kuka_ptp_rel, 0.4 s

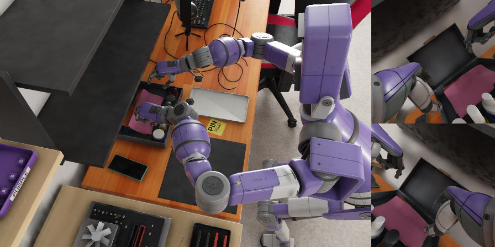R joints 99 48 -57 102 -145 51 -137, 688 -159 135, 44 12 -89, 86 21 46, 32, tips 15 15 125, 15 79 126, 7 44 74, -10 40 66. L joints 126 30 -93 97 32 -61 76, 686 22 134, 39 -7 -92, -90 15 -40, 33, tips 15 -14 124, 15 -81 125, 7 -43 74, -10 -40 66. Torso joints 258. Base. Camera 363 683 1128, 14 -56 -82, -97 -23 -1

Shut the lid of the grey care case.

R: PTP_REL {A1 -5.04, A2 1.34, A3 4.14, A4 6.56, A5 -11.48, A6 -8.34, A7 5.82}
R: GRIP(45.6)
R: SET_thumb({thumb_x -0.1, thumb_y -2.9, thumb_z 0.3})
R: SET_index({index_x -0.2, index_y 3.6, index_z -0.7})
L: PTP_REL {A1 -0.14, A2 14.84, A3 1.01, A4 15.50, A5 -8.56, A6 5.81, A7 1.24}
L: GRIP(42.3)
L: SET_thumb({thumb_x -0.1, thumb_y 4.4, thumb_z 0.0})
L: SET_index({index_x 0.0, index_y -4.6, index_z 0.0})
